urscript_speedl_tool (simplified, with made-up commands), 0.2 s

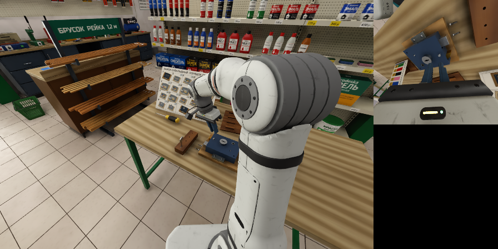R 131 439 490, 38 92 -7, -54 28 79, 15. Base. Camera 563, 0 64 77, 100 0 0

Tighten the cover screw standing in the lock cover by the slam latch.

speedl(in_tool([-0.005, -0.005, -0.005, -0.36, 0.27, -0.79]), a=5)
rq_move(221)
set_base([0.000, 0.000, 0.00])
